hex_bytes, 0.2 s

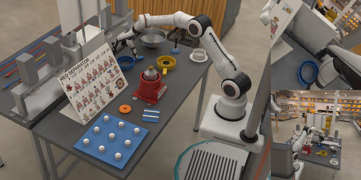R -67 1233 1811, 2 100 -2, -89 3 45, 136, tips 21 -16 175, 34 149 177, 9 149 178, -14 57 94, -30 56 85. Base. Camera 2086, 0 65 76, 100 0 0

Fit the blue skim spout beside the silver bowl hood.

80D80981B800800800000800800800800800800800800800800800800800800800800800800
